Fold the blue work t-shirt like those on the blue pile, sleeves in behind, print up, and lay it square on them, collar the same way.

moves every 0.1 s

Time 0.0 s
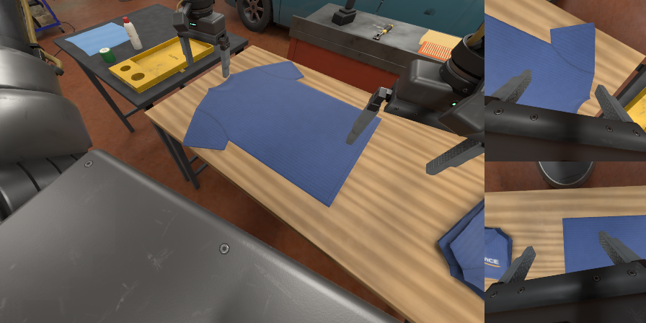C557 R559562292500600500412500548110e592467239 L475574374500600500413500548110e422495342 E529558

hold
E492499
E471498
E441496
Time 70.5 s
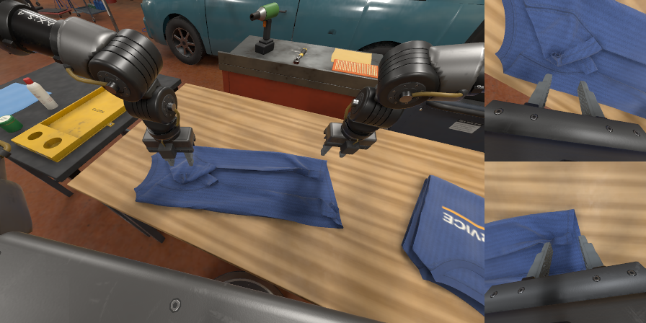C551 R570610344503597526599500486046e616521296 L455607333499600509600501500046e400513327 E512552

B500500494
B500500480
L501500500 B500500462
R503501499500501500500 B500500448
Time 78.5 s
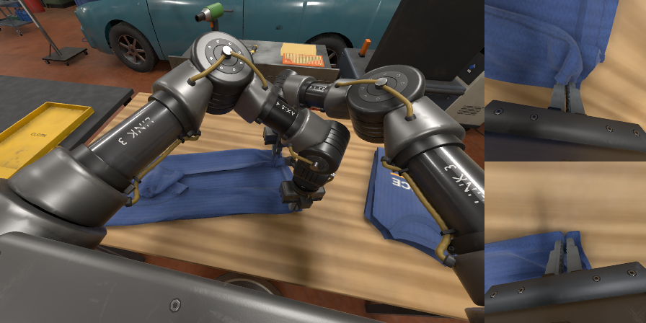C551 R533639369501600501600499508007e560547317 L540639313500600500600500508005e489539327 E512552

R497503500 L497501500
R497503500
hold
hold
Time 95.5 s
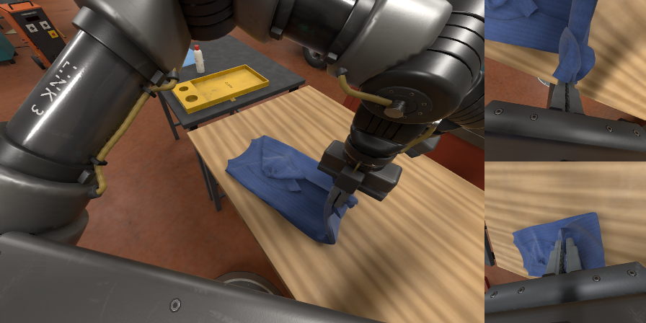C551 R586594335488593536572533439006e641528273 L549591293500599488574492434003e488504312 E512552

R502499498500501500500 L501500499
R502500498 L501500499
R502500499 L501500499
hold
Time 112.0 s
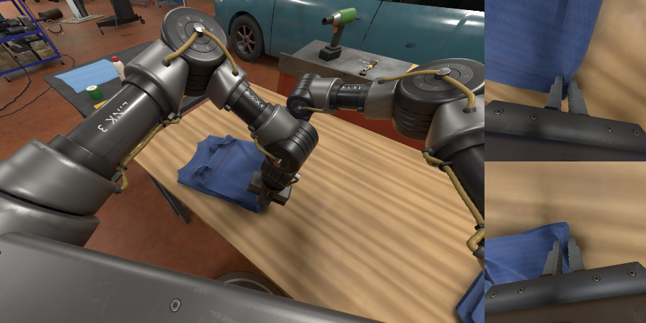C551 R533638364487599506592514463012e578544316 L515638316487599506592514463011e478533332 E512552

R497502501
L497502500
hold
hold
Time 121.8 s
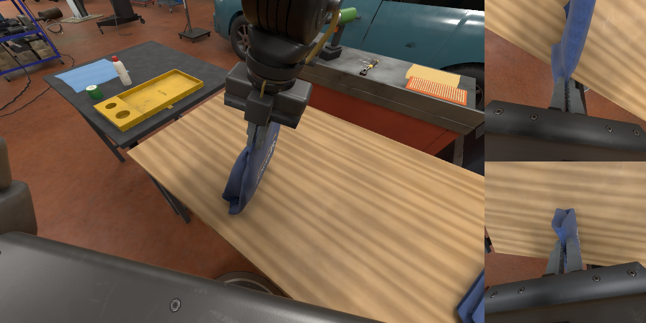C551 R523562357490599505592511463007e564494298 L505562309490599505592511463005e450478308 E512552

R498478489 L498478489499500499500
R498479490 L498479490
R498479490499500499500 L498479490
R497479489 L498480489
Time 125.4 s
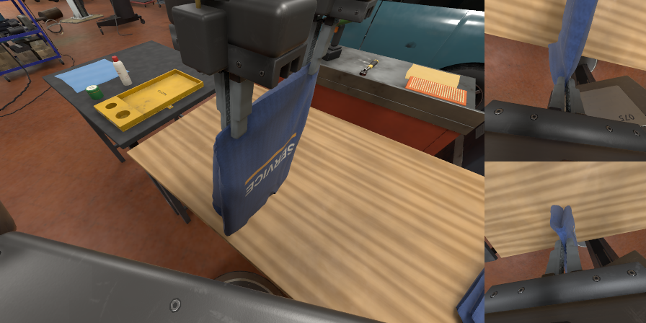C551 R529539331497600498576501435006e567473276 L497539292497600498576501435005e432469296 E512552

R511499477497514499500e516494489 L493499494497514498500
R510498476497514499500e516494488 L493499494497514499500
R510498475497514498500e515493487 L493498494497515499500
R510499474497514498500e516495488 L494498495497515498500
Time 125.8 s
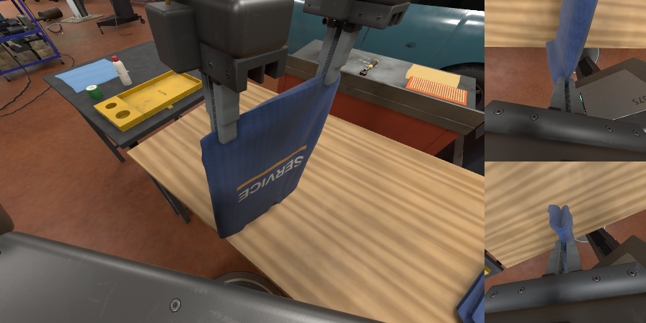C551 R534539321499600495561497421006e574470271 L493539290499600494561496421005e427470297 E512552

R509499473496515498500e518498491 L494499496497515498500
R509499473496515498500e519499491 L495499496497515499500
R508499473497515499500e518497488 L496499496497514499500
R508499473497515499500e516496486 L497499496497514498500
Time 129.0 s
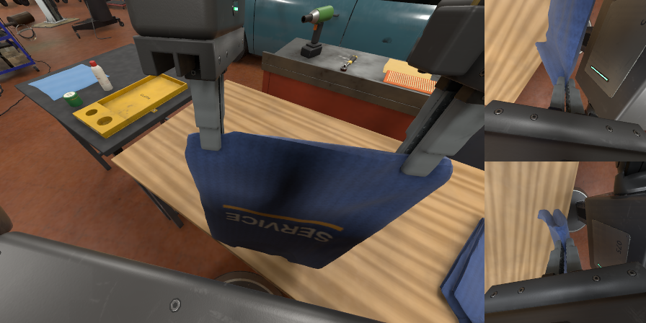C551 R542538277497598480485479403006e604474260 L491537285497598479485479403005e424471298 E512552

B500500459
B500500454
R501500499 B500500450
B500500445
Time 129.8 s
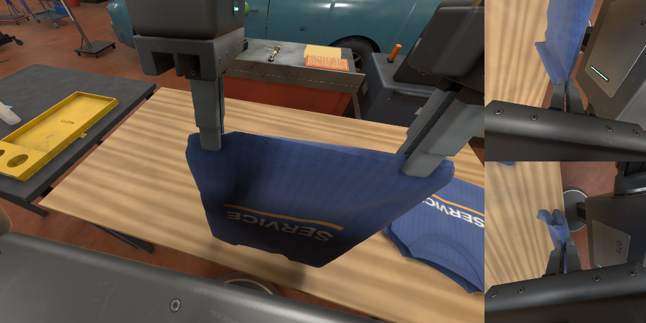C551 R542538277497598479485479403006e604474259 L491537285497598479485479403005e424471298 E512552

B500500427
B500500424
B500500422
B500500420
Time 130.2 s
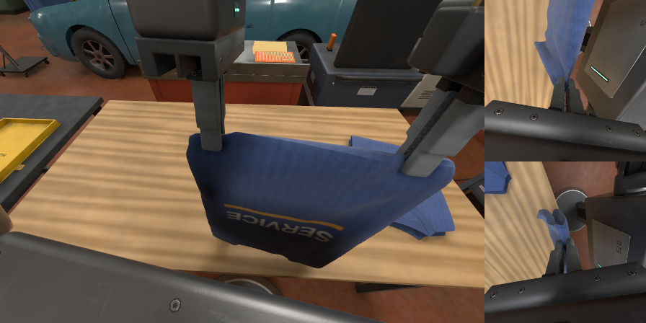C551 R542538277497598479485479403006e604474259 L491538285497598479485479403005e424471298 E512552

B500500420
B500500419
B500500415
B500500415
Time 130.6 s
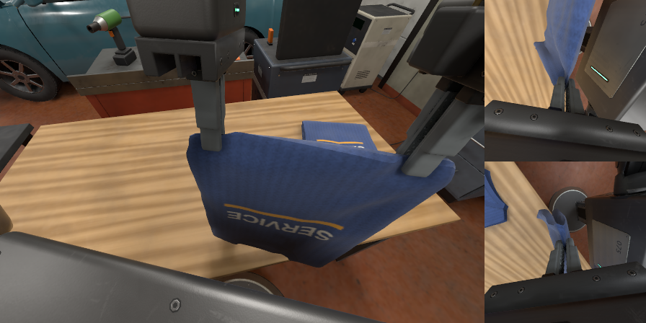C551 R542538277497598479485479403006e604474259 L491538285497598479485479403005e424471298 E512552

B500500416
B500500415
B500500415
B500500417
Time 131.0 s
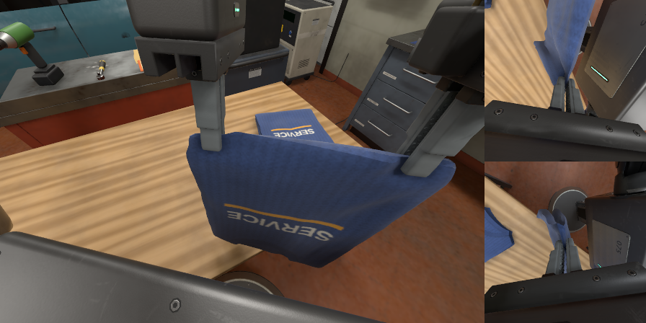C551 R542538277496598479485479403006e604474259 L491538285497598479485479403005e424471298 E512552

B500500417
B500500419
B500500419
B500500421
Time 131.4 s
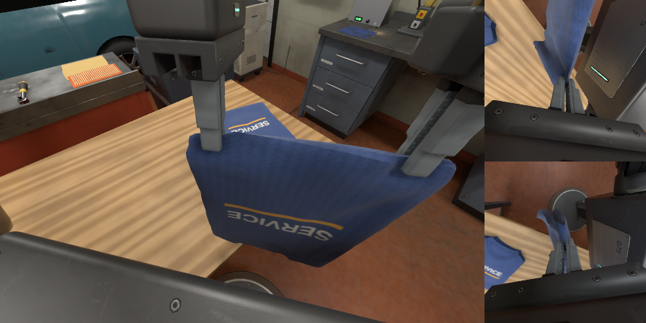C551 R542538277496598479485479403006e604474259 L491538285497598479485479403005e424471298 E512552

B500500425
B500500429
B500500431
B500500434
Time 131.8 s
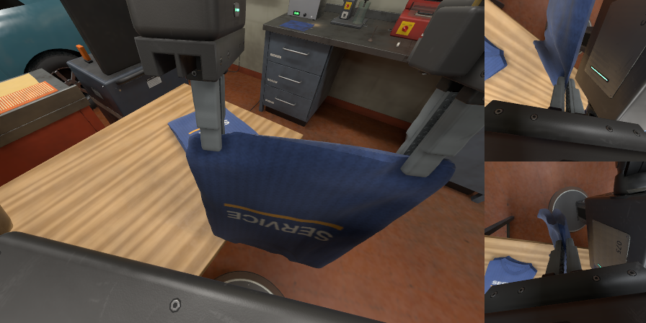C551 R542538277496598479485479403006e604474259 L491538285497598479485479403005e424471298 E512552

B500500438
B500500441
B500500446
B500500450
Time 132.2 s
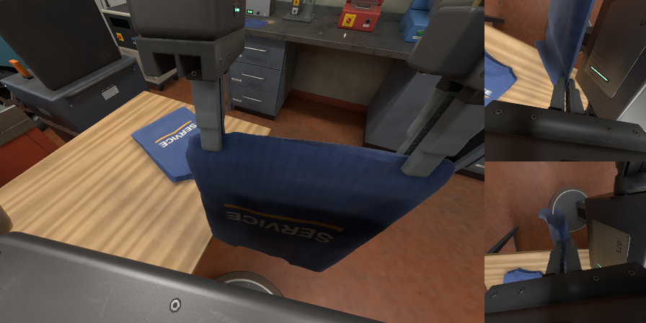C551 R542538277496598479485479403006e604474260 L491538285497598479485479403005e424471298 E512552

B500500454
B500500460
B500500464
B500500470
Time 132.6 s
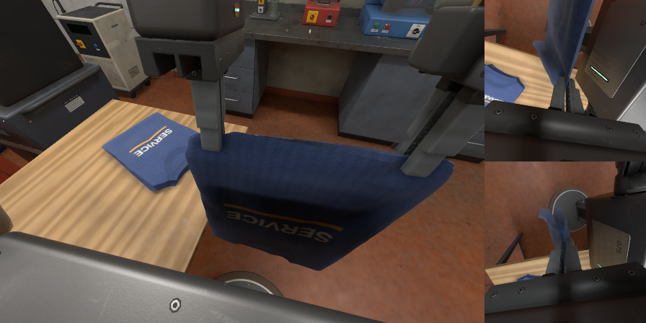C551 R542538277496598480485479403006e604474260 L491538285497598479485479403005e424471298 E512552

B500500475
B500500480
B500500485
R499499501 L499500500 B500500491
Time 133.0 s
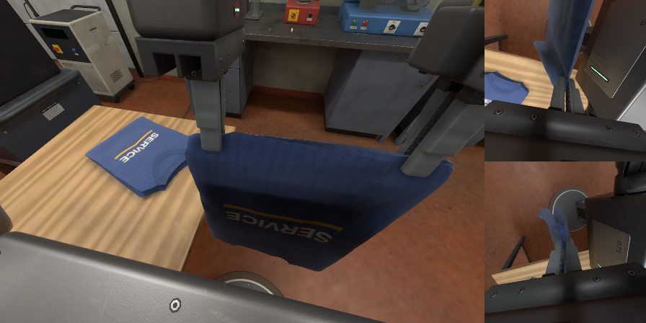C551 R542538277496598480485479403006e604474260 L491538285497598479485479403005e424471298 E512552

hold
R499500500 B507500499
L499499500 B519500500
B532500501
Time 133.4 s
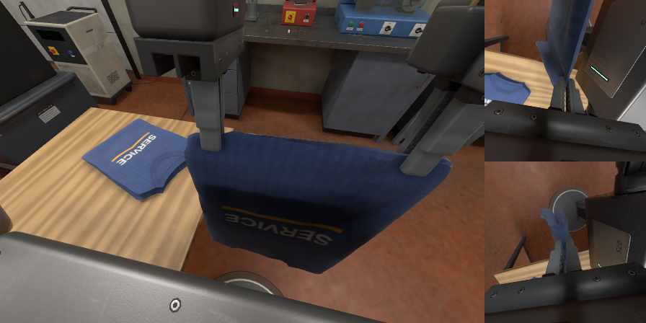C551 R542537278497598480485480403006e604474261 L491537286497598480485480403005e424471300 E512552

B543500501
B553500500
B558500500
B559500500
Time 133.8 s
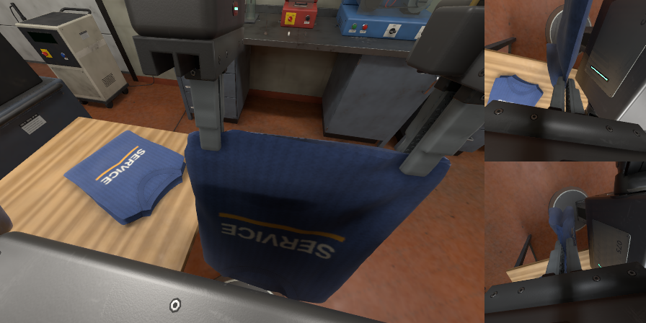C551 R542538277497598479485479403006e604474260 L491537285497598479485479403005e424471298 E512552

B556500500
B550500500
R500499498 B541500501
B529500501
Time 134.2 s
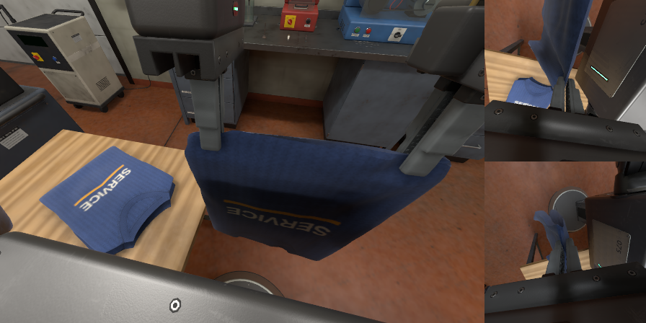C552 R542538277496598479485479403006e604474259 L491538285497598479485479403005e424471297 E512551

B516500500
B505500502
B501500508
B503500517
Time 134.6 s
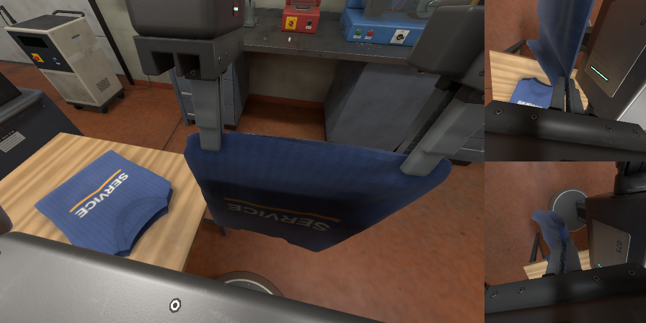C551 R542538277496598480485479403006e604474260 L491537285497598479485479403005e424471298 E512552

B506500525
B509500533
L499501503 B511501541
B513501548
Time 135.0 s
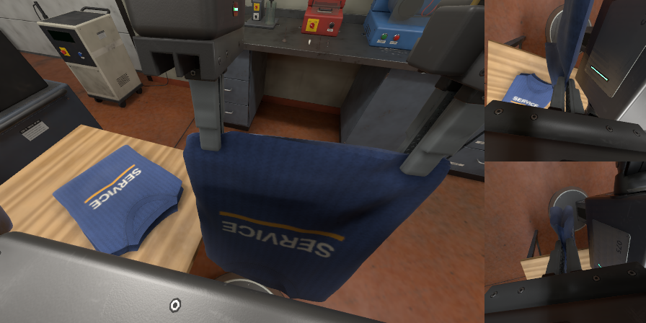C551 R542538277496598479485479403006e604474259 L491538285497598479485479403005e423471298 E512552

R498499499 B514501553
B515501559
B517501566
B519501568
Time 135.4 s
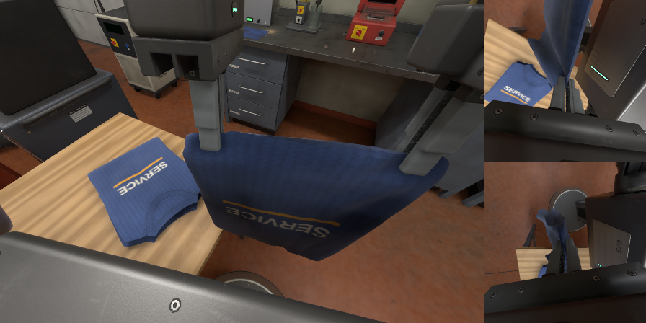C551 R542538278497598480484479403006e604474260 L491538285497598480484479403005e424471298 E512552

R500500501500499500500 L499500501 B520502574
L499500500500499500500 B520502578
B521502579
B521502578
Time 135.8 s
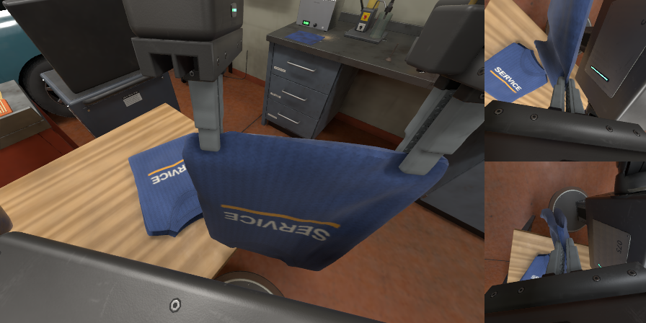C551 R542538278497598479485479403006e604473260 L491538285497598479485479403005e424471298 E512552

B522502581
B521502579
B521502579
B521502576
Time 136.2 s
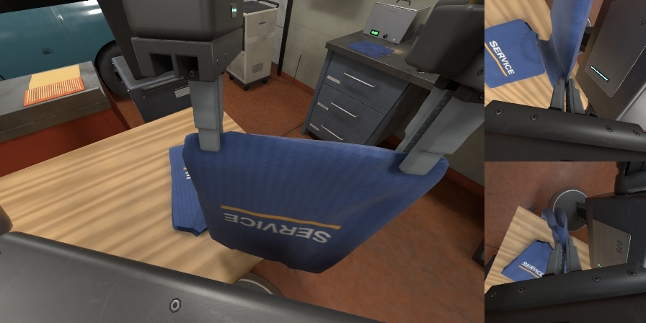C551 R542538278497598479485479403006e603473260 L491538285497598479485479403005e423471298 E512552

B520502573
B518502571
L500499499 B518502568
B516501561
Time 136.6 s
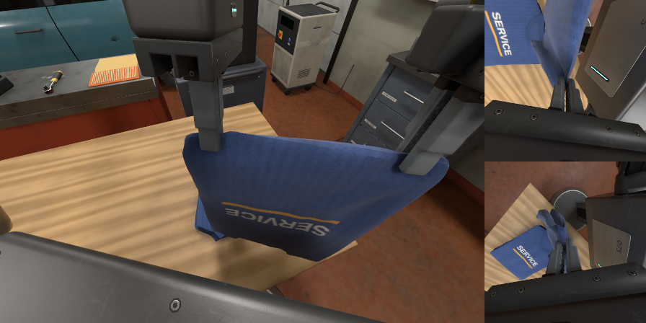C551 R542538278497598479485479403006e604473260 L491538285497598479485479403005e423471298 E512552

B514501554
B513501550
B512501544
R500500499 B509501536
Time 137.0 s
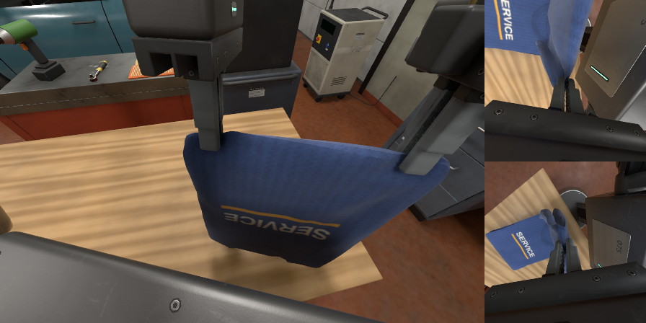C551 R542538278497598479485479403006e604473260 L491538285497598479485479403005e424471298 E512552

B507501530
B505501521
B503501513
L501500499
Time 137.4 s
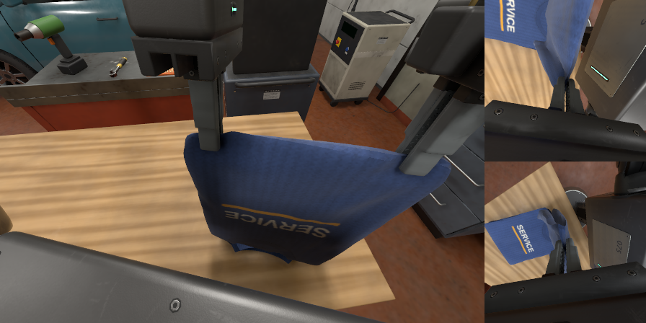C551 R542538278497598479485479403006e604473260 L491538285497598479485479403005e424471298 E512552

hold
hold
L500499500
hold
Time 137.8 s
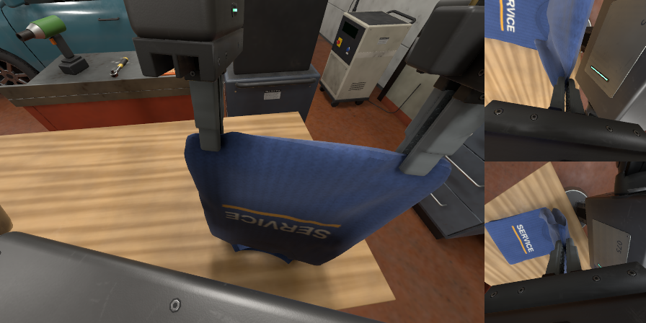C551 R542538278497598480485479403006e604474260 L491538285497598479485479403005e424471298 E512552

hold
hold
B500500500
hold
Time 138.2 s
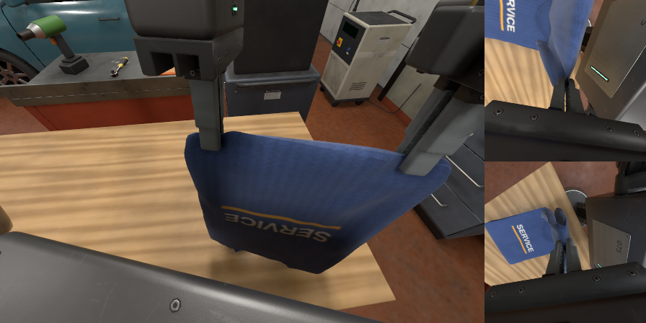C551 R542538278497598480485479403006e604474260 L491537285497598479485479403005e424471298 E512552

hold
hold
hold
hold
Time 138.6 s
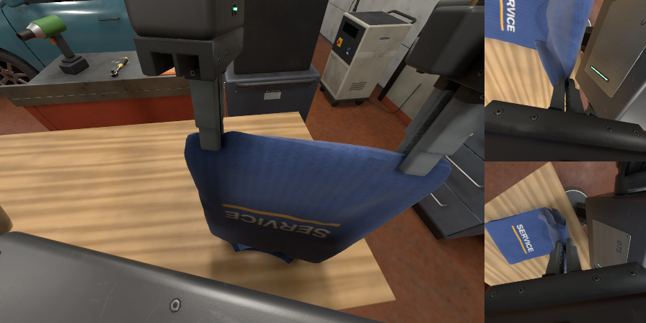C551 R542538278497598480485479403006e604474260 L491537285497598479485479403005e424471298 E512552

hold
hold
hold
hold
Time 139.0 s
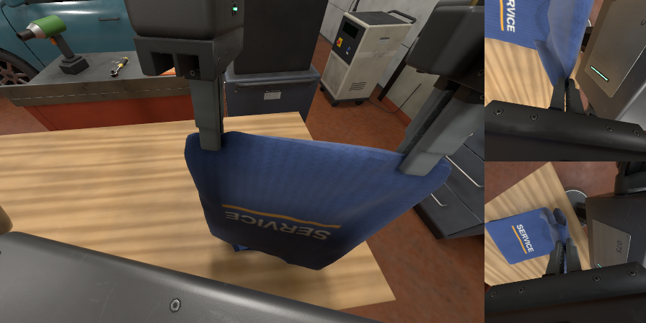C551 R542538278497598480485479403006e604474260 L491537285497598479485479403005e424471298 E512552

hold
hold
hold
hold
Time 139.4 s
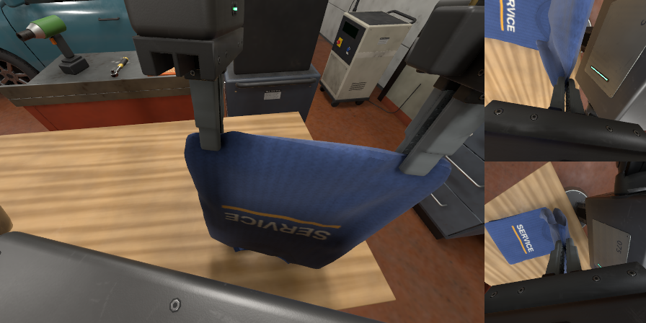C551 R542538278497598480485479403006e604474260 L491537285497598479485479403005e424471298 E512552

hold
hold
hold
hold
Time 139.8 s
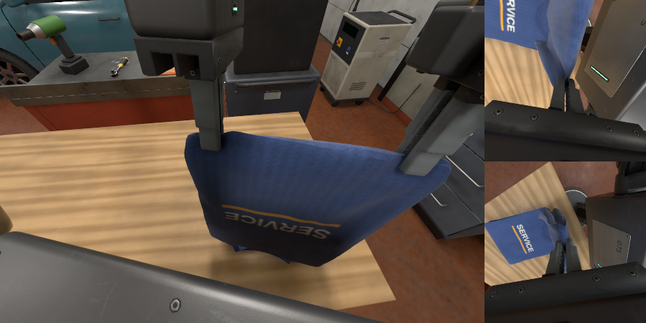C551 R542538278497598480485479403006e604474260 L491537285497598479485479403005e424471298 E512552

hold
hold
hold
hold
